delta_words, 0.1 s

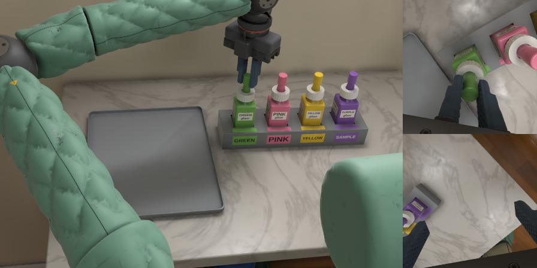R 549 547 972, 0 100 0, 90 0 -43, 110. L 129 665 990, 0 100 0, 81 0 -59, 19. Camera 829, 3 64 77, 100 -4 0

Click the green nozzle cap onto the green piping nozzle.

R right 0 L right 0 open 11
